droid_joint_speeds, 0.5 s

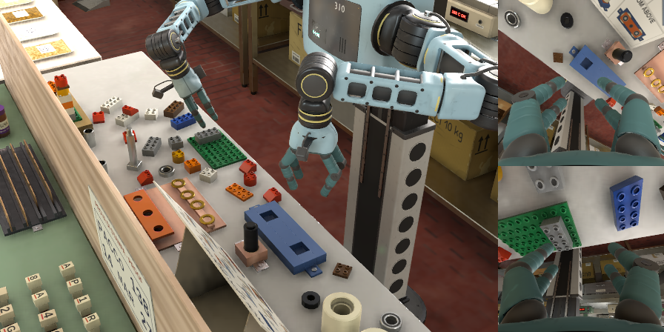R joints 55 57 -67 109 -88 100 -27, 356 -223 71, -39 9 -91, -23 -97 0, 76, tips 18 -46 132, 19 46 131, -19 45 131, -19 -45 131. L joints 103 81 -96 123 -84 95 -8, 387 323 194, 0 0 -100, 64 -76 0, 44, tips 19 30 131, 19 -30 131, -19 -30 131, -19 30 131. Torso joints 757. Base. Camera 954 1110 899, -39 -72 -57, -87 49 -2

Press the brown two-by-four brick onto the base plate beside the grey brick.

[-0.18, 0.56, 0.16, -0.22, 0.29, -0.33, 0.13, 0.31, 0.000, 0.000, 0.000, 0.000, 0.000, 0.000, 0.000, 0.000, 0.000, 0.000, 0.000, 0.000, 0.00, 0.00, 0.00, -0.01, 0.00, 0.00, 0.00, 0.60, 0.000, 0.000, 0.000, 0.000, 0.000, 0.000, 0.000, 0.000, 0.000, 0.000, 0.000, 0.000, 0.000, 0.000, 0.000, 0.000]
